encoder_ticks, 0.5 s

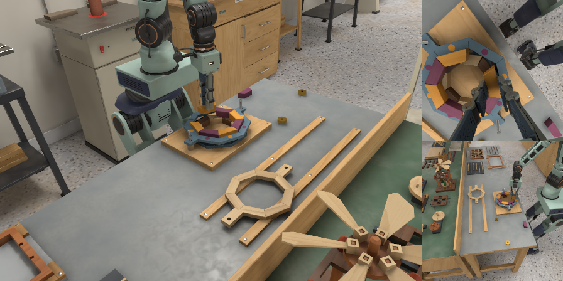R joints -27 5 -37 137 5 39 97, 329 -50 98, 0 0 -100, -93 37 0, 23. Torso joints 359. Base. Camera 1081 -785 662, -59 58 -56, 73 68 -5
1745,2105,1624,3611,2102,2492,3154,23,359,0,0,2048

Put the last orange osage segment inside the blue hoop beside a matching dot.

1757,2143,1635,3629,2147,2445,3122,12,359,0,0,2048
